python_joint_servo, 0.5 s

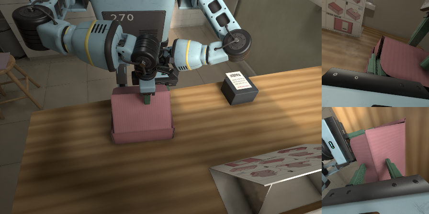R joints 116 8 -94 83 102 -89 -15, 455 24 173, -21 0 -98, 98 0 -21, 58. L joints 98 24 -120 129 -9 -110 120, 448 103 116, 94 6 -34, 9 -99 7, 2. Torso joints 416. Base. Camera 944 2 683, -63 10 -77, 12 99 3
right.servo_j([2.020, 0.132, -1.639, 1.457, 1.781, -1.557, -0.257])
right.gripper.move(0.058)
left.servo_j([1.707, 0.417, -2.093, 2.257, -0.155, -1.924, 2.103])
left.gripper.move(0.002)
torso.move(0.416)
base.move(0.000, 0.000, 0.000)

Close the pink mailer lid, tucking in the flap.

right.servo_j([2.034, 0.132, -1.659, 1.460, 1.796, -1.541, -0.259])
left.servo_j([1.700, 0.415, -2.088, 2.279, -0.152, -1.946, 2.098])
left.gripper.move(0.020)
